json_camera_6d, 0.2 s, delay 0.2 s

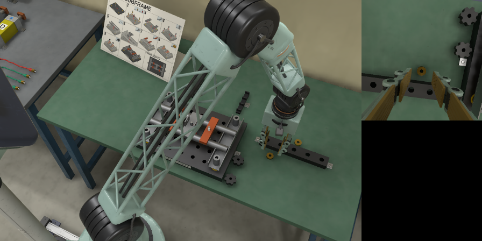R 353 98 1488, 3 58 82, -90 -34 27, 52. Base. Camera 1368, -4 -57 -82
{"arm": {"position": [0.353, 0.098, 1.488], "rotation": [-0.432, 0.742, -0.512, -0.901, -0.339, 0.269], "gripper": 0.052}, "base": [0.000, 0.000, 0.000]}

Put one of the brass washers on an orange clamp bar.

{"arm": {"position": [0.354, 0.102, 1.494], "rotation": [-0.432, 0.746, -0.507, -0.901, -0.333, 0.278], "gripper": 0.052}, "base": [0.000, 0.000, 0.000]}
